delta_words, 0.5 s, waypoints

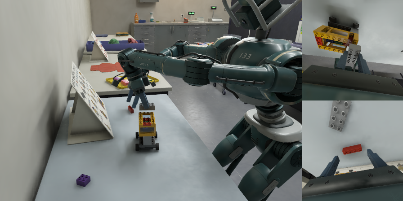R -107 485 1232, -32 94 -13, 37 0 -93, 86. L -21 377 943, 33 94 1, -6 1 100, 30. Base. Camera 533, 0 36 93, 100 0 0

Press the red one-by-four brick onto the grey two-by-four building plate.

R down 26 tipaway 0 close 53 L left 4 down 16 near 8 close 29 B500500500
